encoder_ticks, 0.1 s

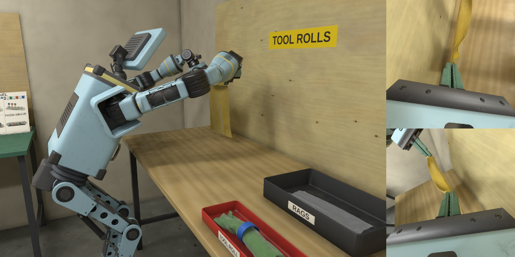R joints 143 35 -95 68 138 -58 -41, 668 -115 347, 29 78 -56, 93 -36 0, 2. L joints 129 26 -62 60 100 -83 -63, 682 131 328, 30 -60 -75, -92 5 -40, 2. Torso joints 347. Base. Camera -194 -1521 501, 41 88 -24, 90 -43 -2
3676,2447,968,2824,3620,1386,1581,2,3515,2348,1337,2735,3186,1102,1330,2,347,0,0,2048

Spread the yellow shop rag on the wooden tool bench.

3676,2443,943,2827,3615,1411,1574,0,3507,2353,1322,2744,3175,1129,1323,1,347,0,0,2048
